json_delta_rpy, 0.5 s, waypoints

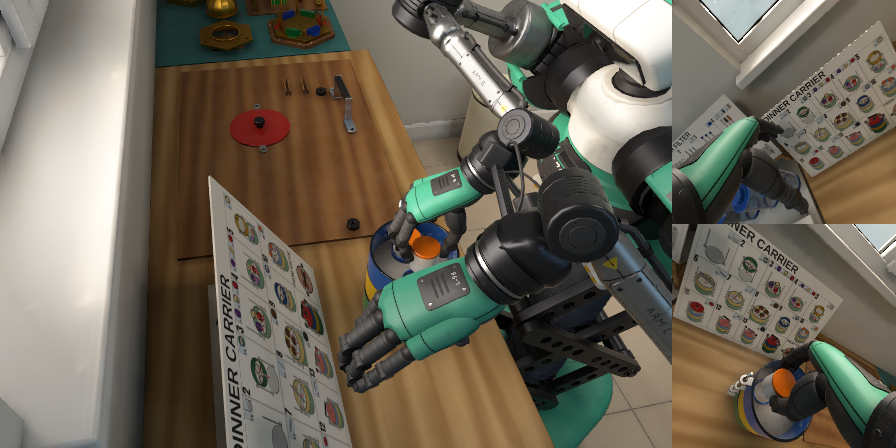R 403 126 197, -1 5 -100, 98 -17 -2, 35, tips 15 22 124, 24 71 126, 6 71 126, -10 43 56, -22 42 51. L 504 334 315, 0 0 -100, -100 0 0, 96, tips 15 12 123, 21 -106 124, 4 -106 125, -13 -107 122, -28 -104 102. Base. Camera 635 591 802, -14 -66 -74, -98 18 2

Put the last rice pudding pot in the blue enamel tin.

{"right": {"position": {"x": 2.1, "y": -3.9, "z": -44.8}, "rotation": {"roll": 8.0, "pitch": 5.3, "yaw": 0.4}, "grip": 0.21, "thumb": {"thumb_x": 0.7, "thumb_y": 10.1, "thumb_z": -1.7}, "index": {"index_x": -0.7, "index_y": -5.4, "index_z": -0.9}, "middle": {"middle_x": 0.1, "middle_y": -5.5, "middle_z": -1.4}, "ring": {"ring_x": -0.1, "ring_y": 0.3, "ring_z": -0.1}, "little": {"little_x": 0.4, "little_y": 0.0, "little_z": -0.1}}, "left": {"position": {"x": 0.3, "y": -0.4, "z": -0.2}}, "base": {"forward": -0.1, "left": 0.0, "turn_left": 0.0}}
